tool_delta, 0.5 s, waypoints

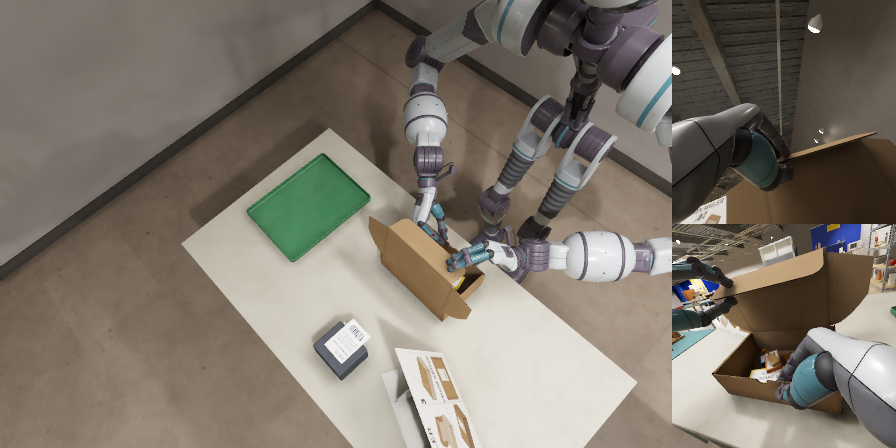R 190 1438 695, 48 69 -54, -74 -1 -67, 0, tips 20 48 153, 28 65 155, 5 66 154. L 198 1282 538, -95 21 -24, 18 97 15, 18, tips 22 -41 153, 29 -75 154, 7 -84 158. Base. Camera 2291, -9 88 47, 100 10 0

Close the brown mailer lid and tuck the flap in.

R498500500500500500500t501510497i501492497m501497498 L495505490482523486516t500511500i501490500m499500493 B500500500
